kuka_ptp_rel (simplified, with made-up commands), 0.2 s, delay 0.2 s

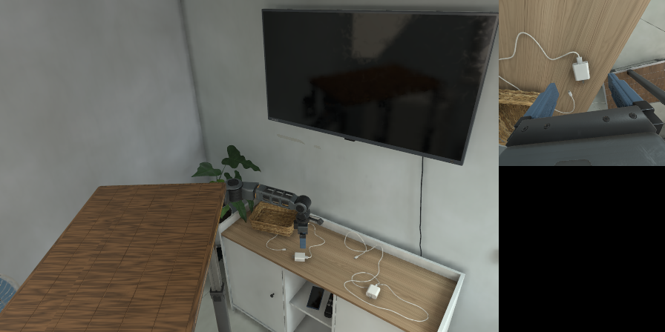R joints 38 92 96 74 87 85 -18, 504 -626 145, 1 0 -100, -100 7 -1, 94. Torso joints 226. Camera -913 -553 1420, 86 10 -50, 7 -99 -8

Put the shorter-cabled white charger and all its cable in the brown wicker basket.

PTP_REL {A1 -0.56, A2 -2.13, A3 1.62, A4 0.70, A5 1.70, A6 -2.07, A7 -0.14}
GRIP(69.4)
